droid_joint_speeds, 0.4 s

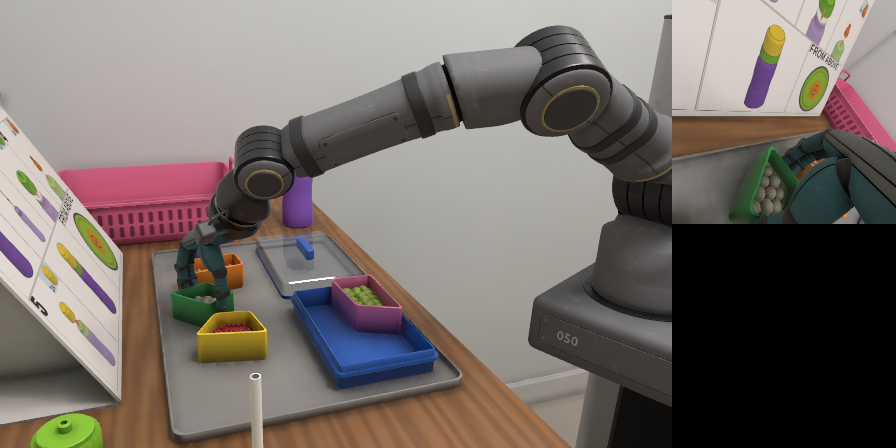R joints 9 54 -40 69 2 40 55, 511 -377 41, 0 0 -100, 9 -100 0, 54, tips 13 6 105, 18 74 106, 3 72 105. Torso joints 489. Base. Camera 851 223 368, -65 -69 -32, -73 69 2

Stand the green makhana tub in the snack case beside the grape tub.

[0.00, -0.08, -0.01, -0.03, -0.01, 0.09, -0.04, 0.51, 0.000, -0.004, 0.000, 0.000, -0.003, 0.000, 0.000, -0.006, 0.001, 0.000, 0.000, 0.000, 0.000]
